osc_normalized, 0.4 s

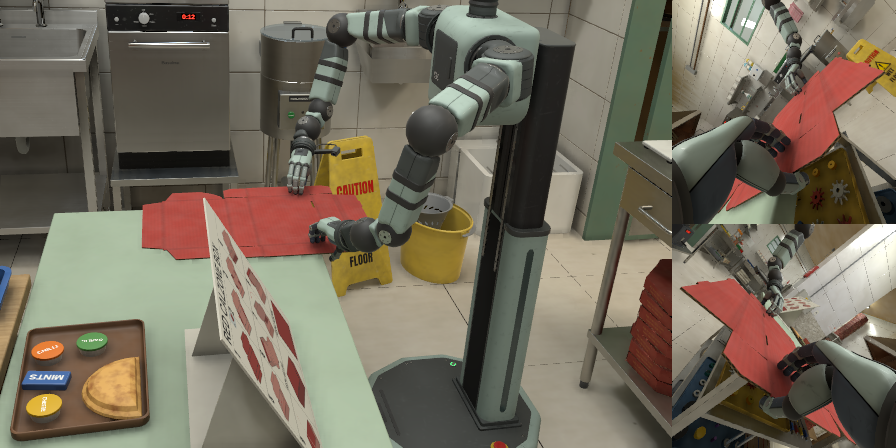R 421 -162 862, 16 43 -89, 28 84 46, 41, tips 12 12 104, 18 66 105, 4 66 105, -10 66 102. L 413 153 863, 15 -44 -89, -32 83 -46, 41, tips 13 -12 104, 18 -66 105, 3 -66 106, -10 -67 102. Base. Camera 742 1654 1674, -20 -88 -44, -98 20 5

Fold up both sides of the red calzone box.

[0.004, 0.045, 0.032, -0.405, 0.147, -0.012, 0.25, 0.006, 0.027, 0.000, 0.000, -0.021, -0.001, 0.000, -0.013, 0.001, 0.000, -0.036, 0.000, 0.001, -0.037, 0.032, 0.411, 0.152, 0.007, 0.24, 0.002, -0.013, -0.001, 0.000, 0.022, -0.006, -0.001, 0.009, -0.004, 0.000, 0.022, 0.000, 0.000, 0.000, 0.000]
